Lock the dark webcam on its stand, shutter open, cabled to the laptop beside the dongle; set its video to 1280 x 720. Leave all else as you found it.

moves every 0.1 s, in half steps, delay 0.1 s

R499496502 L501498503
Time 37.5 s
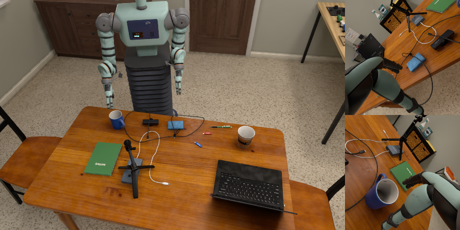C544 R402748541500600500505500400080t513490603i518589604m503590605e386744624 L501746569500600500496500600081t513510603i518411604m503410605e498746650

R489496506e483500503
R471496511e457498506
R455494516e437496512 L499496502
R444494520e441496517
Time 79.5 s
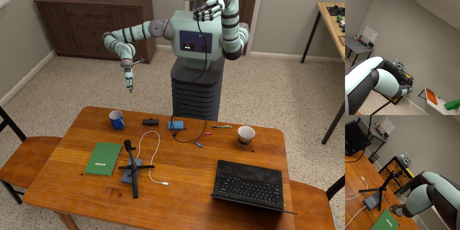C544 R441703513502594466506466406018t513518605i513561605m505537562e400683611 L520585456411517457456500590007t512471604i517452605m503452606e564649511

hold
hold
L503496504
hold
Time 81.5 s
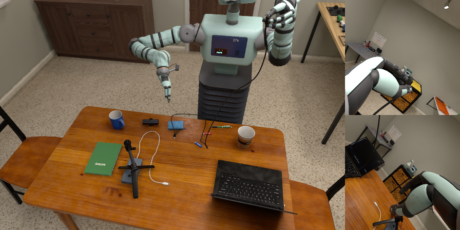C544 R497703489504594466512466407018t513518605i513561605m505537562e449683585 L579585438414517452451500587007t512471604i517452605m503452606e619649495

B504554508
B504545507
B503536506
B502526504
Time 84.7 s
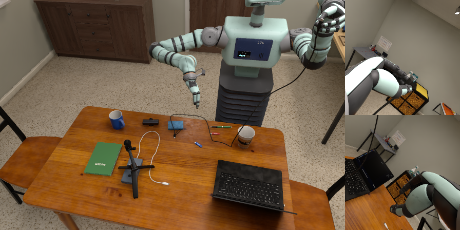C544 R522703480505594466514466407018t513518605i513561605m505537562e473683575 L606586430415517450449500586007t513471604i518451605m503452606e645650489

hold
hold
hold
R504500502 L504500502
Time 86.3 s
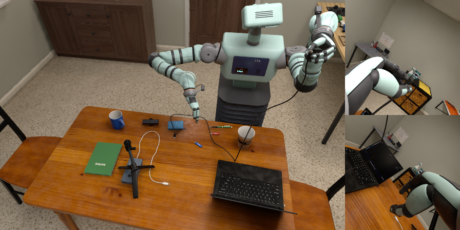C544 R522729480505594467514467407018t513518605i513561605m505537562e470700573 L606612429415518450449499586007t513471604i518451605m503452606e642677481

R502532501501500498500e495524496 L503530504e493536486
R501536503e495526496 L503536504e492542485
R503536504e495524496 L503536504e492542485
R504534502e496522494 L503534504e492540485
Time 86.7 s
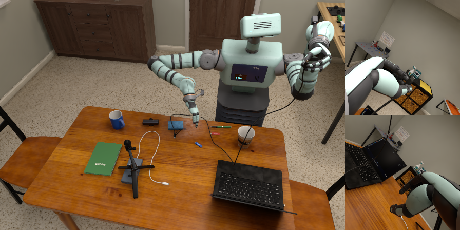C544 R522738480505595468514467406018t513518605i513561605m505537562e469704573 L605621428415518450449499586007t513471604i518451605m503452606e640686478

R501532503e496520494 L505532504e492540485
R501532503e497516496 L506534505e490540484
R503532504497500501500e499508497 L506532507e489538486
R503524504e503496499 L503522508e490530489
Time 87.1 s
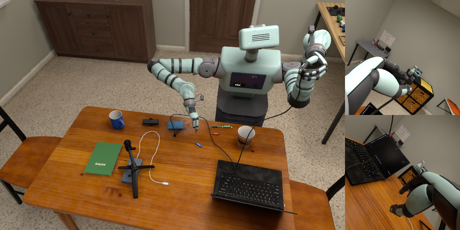C544 R522745480505594467514467407018t513518605i513561605m505537562e469707573 L606628429415518450449499586007t513471604i518451605m503452606e637694475

R502512505e506490501 L504510511498500499500e492518489
R504502506e504494502 L506500511
Re500498500
L504494506499500502500
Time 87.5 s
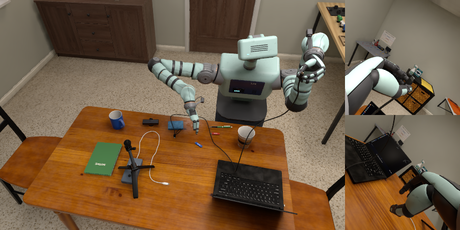C544 R523747480505594467514466407018t513518605i513561605m505537562e469705573 L606629430415518450449500586007t513471604i518451605m503452606e636695474

R498498508
hold
hold
hold
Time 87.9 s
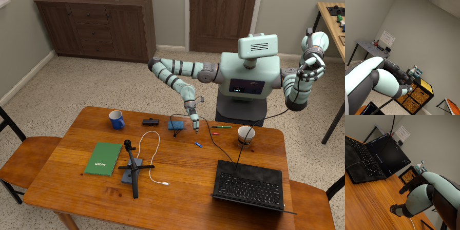C544 R523747480505594467514466407018t513518605i513561605m505537562e469705573 L606629430415517450449500586007t513471604i518451605m503452606e636696474

hold
hold
hold
hold
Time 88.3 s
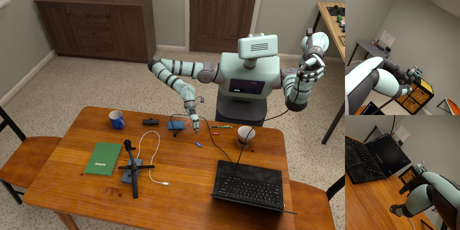C544 R523747480505594467514466407018t513518605i513561605m505537562e469705573 L606629430415517450449500586007t513471604i518451605m503452606e636696474

Lt503482493m500510495
hold
hold
hold
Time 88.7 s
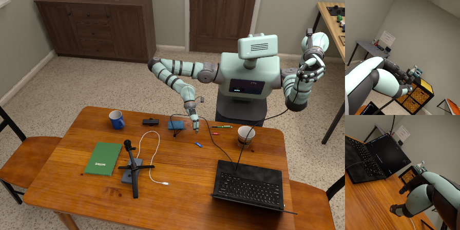C544 R523747480505594467514466407018t513518605i513561605m505537562e469705573 L606629430415517450449500586006t514471604i518451605m502453605e636696474

hold
hold
L504502500499500497500
L511526494501504489500t500482493m502508496
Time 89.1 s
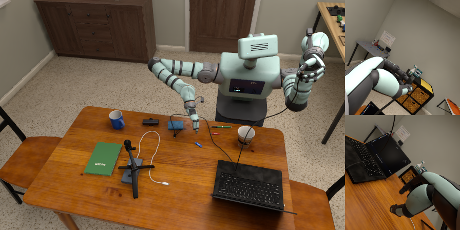C544 R523747480505594467514466407018t513518605i513561605m505537562e469705573 L606631430415519450449501586006t514471604i518451605m502453605e636696474

L518552486502508481500
L524574476504512473500
L526588473506514469500
L527594471505514467500
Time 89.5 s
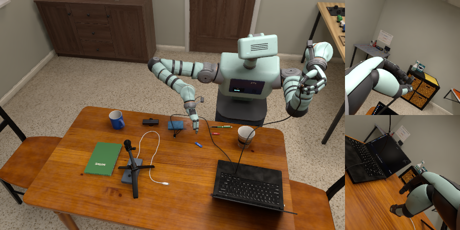C544 R523747480505594467514466407018t513518605i513561605m505537562e469705573 L610646425416535457457507590006t514471604i518451605m504453606e639706471

L526594473505512465500e535560488
L526594473505512465500e536556490
L526594473505514465500
L526594473505514465500
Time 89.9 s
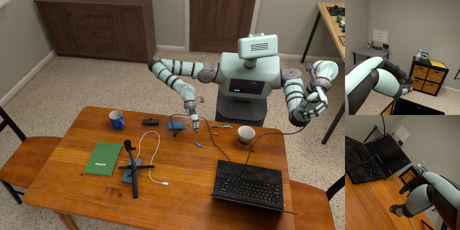C544 R523747480505594467514466407018t513518605i513561605m505537562e469705573 L616668419425557467469514594006t514471604i518451605m504453606e645719469

L527594471505514465500
L526594473505514465500
R501498503 L523592473505514467500
R504502486499494502500e497514479 L523582475505512471500
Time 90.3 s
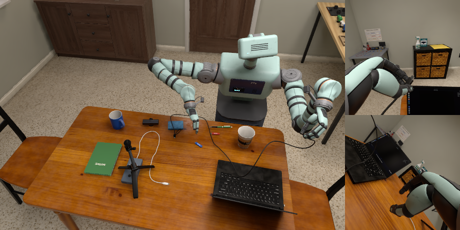C544 R523747480505594467514466407018t513518605i513561605m505537562e469705573 L621690413440576477483516597006t514471604i518451605m504453606e652730469

R508506468499488502500 L519570478506510474500
R513510453502484501500 L517572477504510473500
R520516434504478502500 L520580476503512470500
R526520417504472502500 L523590475505512467500
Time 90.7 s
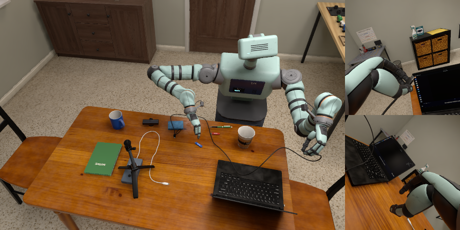C544 R526751467509595470528469409018t513518605i513561605m505537562e468719561 L626711407458590485497515599006t514471604i518451605m504453606e657738470

R530522408502468501500 L523594473505512467500
R531522406501468503500 L524596472505514467500
R530522408501470503500 L523596473505514465500t499482493i499511495m500508496
R527522409502470501500 L523594475505514467500
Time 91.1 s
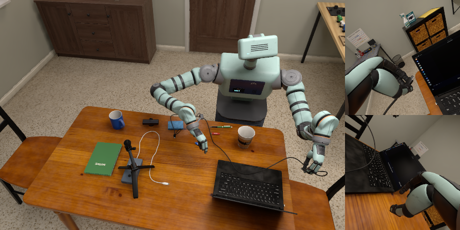C544 R533757446514596475550472418018t513518605i513561605m505537562e475733539 L632733400482598492510510599006t514471604i518451605m504453606e663745473

R525524408502470501500 L521594474505514467500
R527526409501472503500 L518596475504512469500
R526530411501474503500 L513600482501510474500
R522540424502476501500 L505600489501506483500
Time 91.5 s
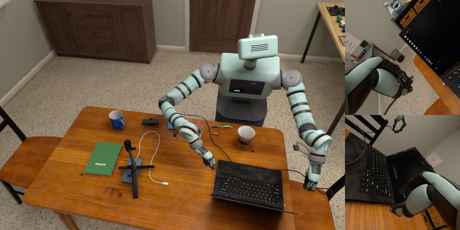C544 R539763428517597481566474429018t513518605i513561605m505537562e489739519 L636753395502600495520504598007t513471604i518452605m504452606e667751476

R512558459500486500500 L495600497500504491500
R503566488 L487598505
R497556501 L482588509
R496540503 L482574509500500500500
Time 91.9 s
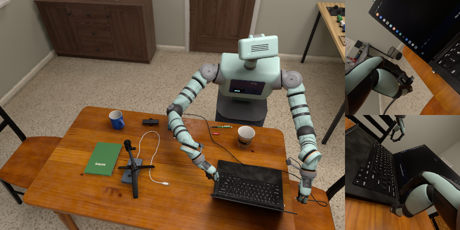C544 R541776422519597482570474434018t513518605i513561605m505537562e496745514 L633775395506600495522503598007t513471604i518452605m504452606e668760481

L488556507
R499504502 L491538505
L495516502
L498502504
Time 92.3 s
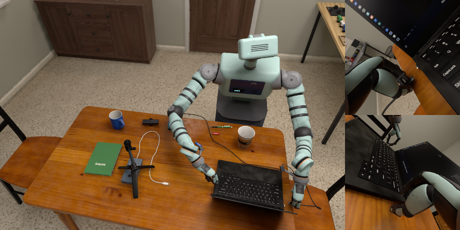C544 R540779422519597482570474433018t513518605i513561605m505537562e497747515 L631785396506600495522503598007t513471604i518452605m504452606e667763483

hold
hold
hold
hold
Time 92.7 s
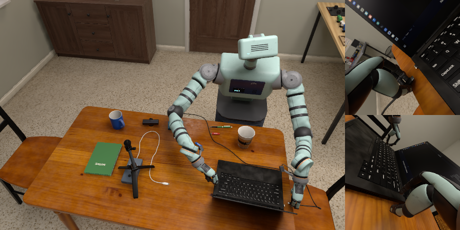C544 R540779422519597482570474433018t513518605i513561605m505537562e497747515 L631785396506600495522503598007t513471604i518452605m504452606e667763483

hold
R500494504 L499494502
hold
L501496503
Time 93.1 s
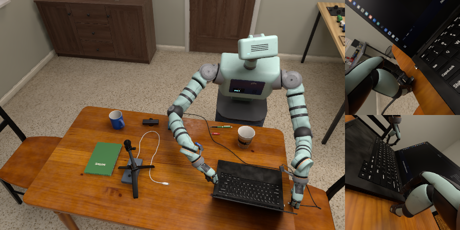C544 R540778422519597482570474433018t513518605i513561605m505537562e496747515 L631785396506600495522503598007t513471604i518452605m504452606e667763483

hold
hold
R500496500503506499500 L498496504
R500498500506516496500t500499500 L497496505499502497500
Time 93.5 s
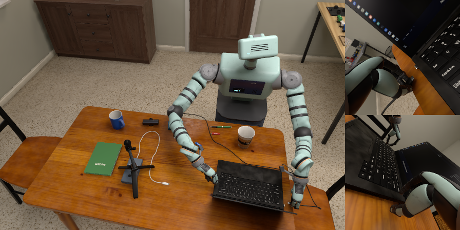C544 R540778422519597483569475432018t513518605i513561605m505537562e496747515 L631785396506600495522503598007t513471604i518452605m504452606e667763483

R499498502508526493500 L497496505
R499498502509530491500 L497496505499502497500
R499498502511530492500i500501500 L497496505499504497500t501481492i499510496
R499498502511530492500 L497498505
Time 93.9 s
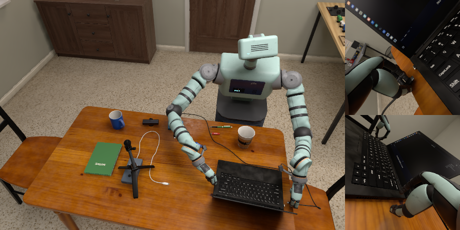C544 R540779422521597486549477416018t512518605i513561605m505537562e494746516 L630785397508600495524503597007t513471604i518452605m504452606e667763483

R499498502511532492500 L497498505498502499500
R499498502511532492500t500499500 L497496507499502497500
R499498502511530492500 L497496505499502497500
R499498502511530492500 L496496505499504497500
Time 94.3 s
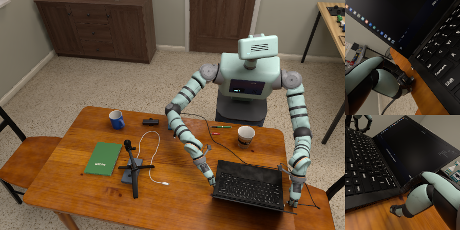C544 R539779422524596488529481406019t512517605i513562605m505537562e493744517 L629785397509599494526504597006t513471604i518452605m504452606e667764483

R499498502511532492500 L497496505499504497500
R499498502511532492500 L497496505
R499498502511530492500 L497498505499502497500
R500500500511530492500 L497498505
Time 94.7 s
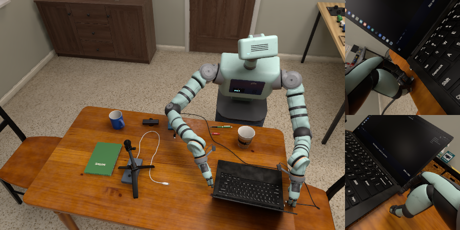C544 R539780422528596490504488401019t512517605i513562605m505537562e493744517 L629785398511599493528504596006t513471604i518452605m504452606e667764484

R500500500511532490500t500499500i499501500 L496496505498502499500
R499498502511532490500 L496496505
R501504503510526493500i500501500 Lt502482493m500509495
R504512502507520494500 L496496503
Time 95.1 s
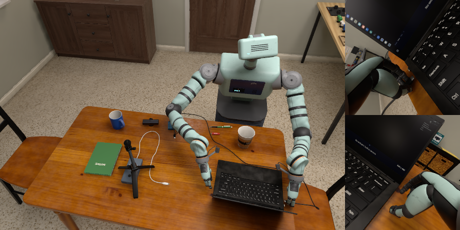C544 R539781422532594491481497402020t512516605i512562605m505537562e495744515 L628785398512599492529504596006t513471604i518452605m504452606e667765484

R506518501504514495500 L496496503
R511520501 L498496504
R511514501 L498498504
hold
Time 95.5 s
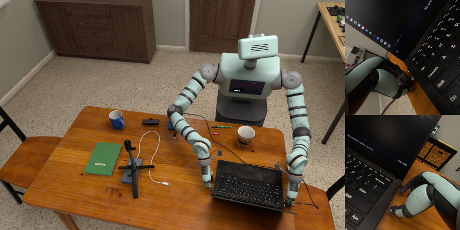C544 R541785421534594491475500403021t512516605i513563605m505537562e497747515 L627785399511599492529504596006t514471604i518452605m504453605e666765484

L501496503
hold
hold
L499496502
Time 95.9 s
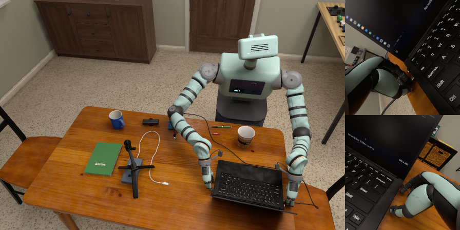C544 R541785421533594491475500403021t512516605i513563605m505537562e497747515 L627785399511599492529504596006t514471604i518452605m504453605e666765484

hold
L496496503
hold
Rt501499499 L496496503
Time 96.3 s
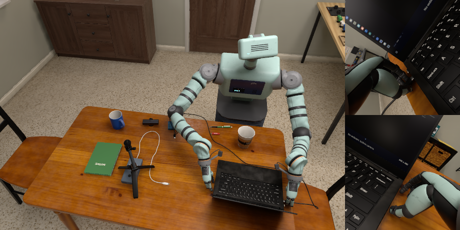C544 R541785421533594491475500403021t512516605i513563605m505537562e497747515 L627785399511599492529504596006t514471604i518452605m504453605e666765484

L496496505
L496496505
hold
Rt500500501 L496496503
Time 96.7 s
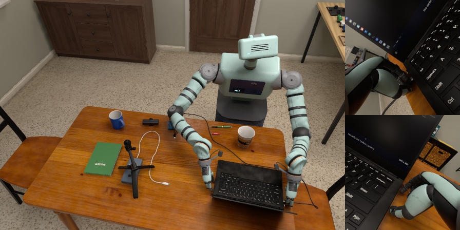C544 R541785421533594491476500403022t513515604i513563605m505537562e497747515 L626785399512599492529504596006t513471604i518452605m504453605e666765484

hold
hold
hold
hold
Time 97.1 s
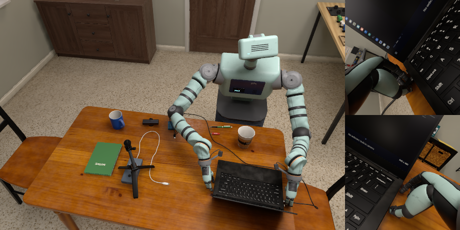C544 R541785421533594491475500403022t513515605i513563605m505537562e497747515 L626785399512599492529504596007t513471604i518452605m504453605e666765484

L497496505
hold
L496498505
L496498503
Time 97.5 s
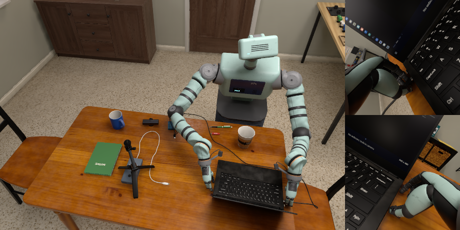C544 R541785421533594491475500403022t513515605i513563605m505537562e497747515 L626785399512599492529504596007t513471604i518452605m504453605e666765484

hold
L496496503
hold
hold
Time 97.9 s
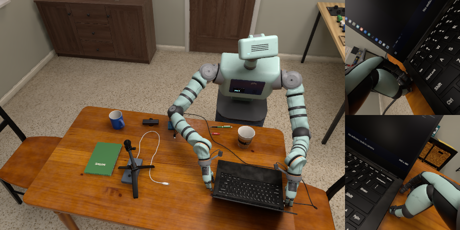C544 R541785421533594491475500403022t513515605i513563605m505537562e497747515 L626785399512599492529504596007t513471604i518452605m504452605e666765484

hold
hold
L498494504
L501494503
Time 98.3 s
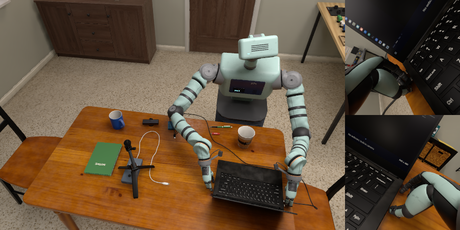C544 R541785421533594491475500403022t513515605i513563605m505537562e497747515 L626785399511599492529504596007t513471604i518452605m504452605e666765484

hold
L501496503
hold
hold
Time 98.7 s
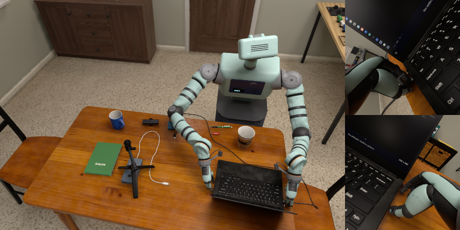C544 R541785421533594491475500403022t513515605i513563605m505537562e497747515 L626785399511599492529504596007t513471604i518452605m504453605e666765484

L498496504
hold
L496496503
L496496505
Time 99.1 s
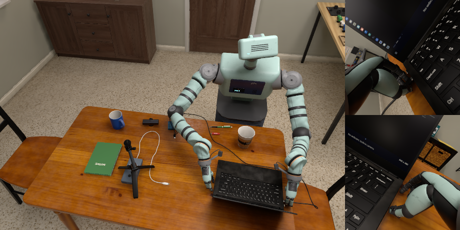C544 R541785421533594491475500403022t513515605i513563605m505537562e497747515 L626785399512599492529504596007t513471604i518452605m504453605e666765484

L496496505
L496496505
hold
hold
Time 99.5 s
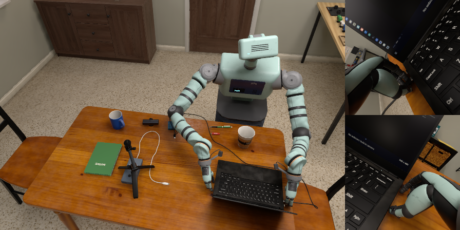C544 R541785421533594491476500403022t513515605i513563605m505537562e497747515 L626785399512599492529504596007t513471604i518451605m504453605e666765484

hold
L498496504
L501496503
L504496502500504500500
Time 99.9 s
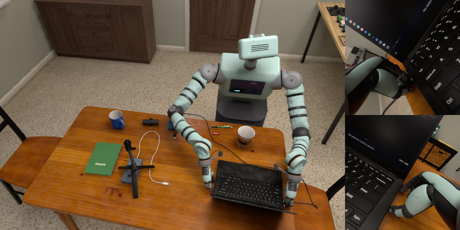C544 R541785421533594491475500403022t513515605i513563605m505537562e497747515 L626785399511599492529504596007t513471604i518451605m504453605e666765484

L504496500
L504496500500504500500
hold
hold
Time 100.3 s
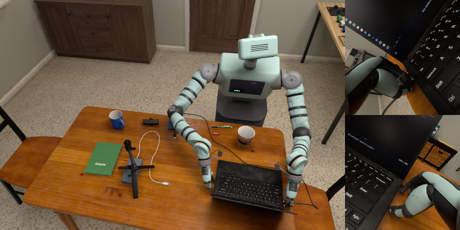C544 R541785421533594491475500403022t513515605i513563605m505537562e497747515 L627785399511599492532504595007t514471604i518452605m504453605e666764484

hold
L501496503
Rt499501499
hold
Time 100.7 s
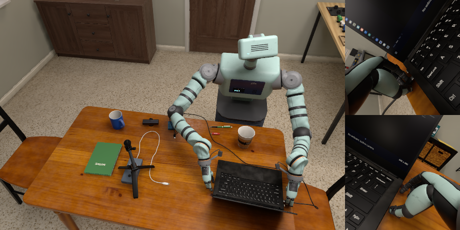C544 R541785421533594491475500403021t513516605i513563605m505537562e497747515 L627785399511599492531504595007t514471604i518452605m504453605e667764484

Rt499500500
L499496502
hold
L498496504
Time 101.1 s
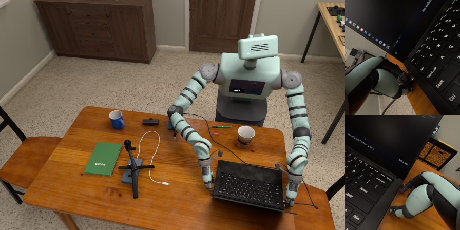C544 R541785421533594491476500403021t512516605i513563605m505537562e497747515 L627785399511599492531504595007t514471604i518452605m504453605e666764484

hold
L496496503
Rt501500500
L496496505
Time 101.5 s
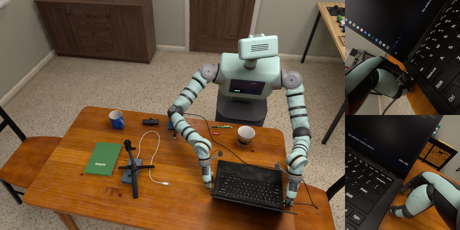C544 R541785421533594491476500403021t512516605i513563605m505537562e497747515 L626785399511599492531504595007t514471604i518452605m504453605e666764484

L496496505
hold
hold
hold
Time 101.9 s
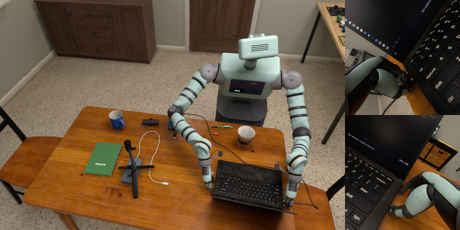C544 R541785421533594491476500403021t513516605i513563605m505537562e497747515 L626785399511599492531504595007t513471604i518452605m504453605e666765484

hold
L499496502
hold
L499496502
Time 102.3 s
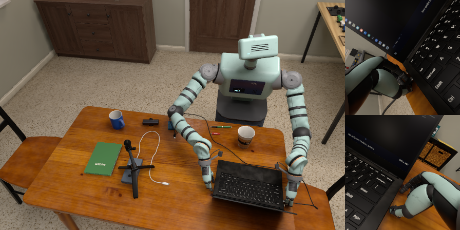C544 R541785421533594491475500403021t513516605i513563605m505537562e497747515 L626785399511599492531504595007t513471604i518452605m504453605e666764484

hold
L499494502
hold
L500496504
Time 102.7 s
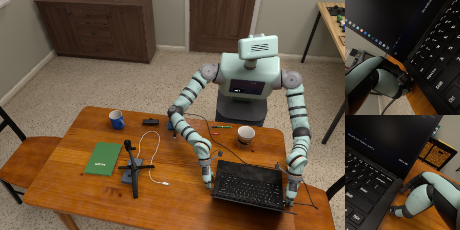C544 R541785421533594491475500403021t513516605i513563605m505537562e497747515 L626785398511599492532504595007t513471604i518452605m504453605e666764484

hold
Lt501481492m500508496
hold
L498498504
